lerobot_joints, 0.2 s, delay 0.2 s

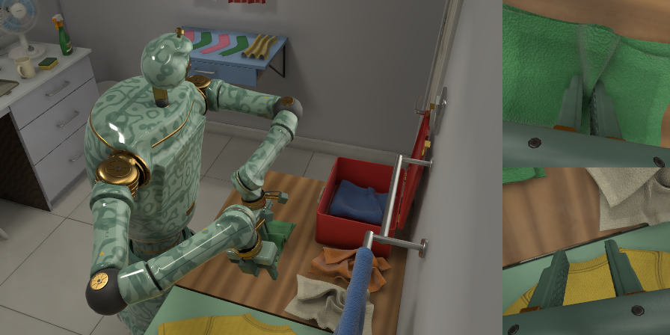R joints 85 65 -60 115 -124 103 -72, 511 -275 146, 21 25 -95, 98 -7 20, 39. L joints 103 3 -103 105 -137 97 73, 437 -53 33, 23 -1 -97, -4 -100 0, 9. Torso joints 212. Base. Camera 752 -948 1026, -29 74 -61, 94 34 -4
{"right_j1.pos": 85.1, "right_j2.pos": 65.1, "right_j3.pos": -60.3, "right_j4.pos": 115.4, "right_j5.pos": -123.6, "right_j6.pos": 103.2, "right_j7.pos": -71.8, "right_grip.pos": 35, "left_j1.pos": 103.1, "left_j2.pos": 3.2, "left_j3.pos": -102.6, "left_j4.pos": 105.3, "left_j5.pos": -137.3, "left_j6.pos": 96.6, "left_j7.pos": 73.3, "left_grip.pos": 9, "t1.pos": 211.6, "forward.pos": 0.0, "left.pos": 0.0, "turn_left.pos": 0.0}

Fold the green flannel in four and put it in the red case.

{"right_j1.pos": 85.1, "right_j2.pos": 65.1, "right_j3.pos": -60.3, "right_j4.pos": 115.4, "right_j5.pos": -123.6, "right_j6.pos": 103.2, "right_j7.pos": -71.8, "right_grip.pos": 35, "left_j1.pos": 108.7, "left_j2.pos": 3.9, "left_j3.pos": -98.3, "left_j4.pos": 106.6, "left_j5.pos": -132.3, "left_j6.pos": 100.4, "left_j7.pos": 70.5, "left_grip.pos": 5, "t1.pos": 211.8, "forward.pos": 0.1, "left.pos": 0.1, "turn_left.pos": 0.0}
